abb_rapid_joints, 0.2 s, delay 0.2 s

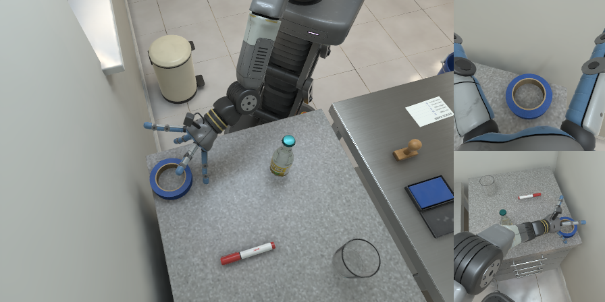R joints -4 71 74 47 -40 108, 662 -67 106, 82 -42 -38, -56 -51 -65, 126, tips 0 -103 101, 102 0 103, 0 102 102, -104 0 100. Torso joints 336. Camera 875 212 769, -40 -23 -89, -47 88 -2
MoveAbsJ [-3.7,70.6,74.4,47.4,-40.2,107.7], vmax, fine, tool0;
g_MoveTo 126.1;
Set_thumb [0.0,-103.2,101.0];
Set_index [101.8,0.0,102.7];
Set_middle [0.0,102.0,102.5];
Set_ring [-103.9,0.0,100.4];
Set_torso [335.7];

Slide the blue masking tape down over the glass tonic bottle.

MoveAbsJ [-3.4,71.5,72.7,47.8,-39.6,106.9], vmax, fine, tool0;
Set_thumb [0.0,-104.9,98.5];
Set_index [104.8,0.0,98.4];
Set_middle [0.0,104.8,98.2];
Set_ring [-105.0,0.0,99.1];
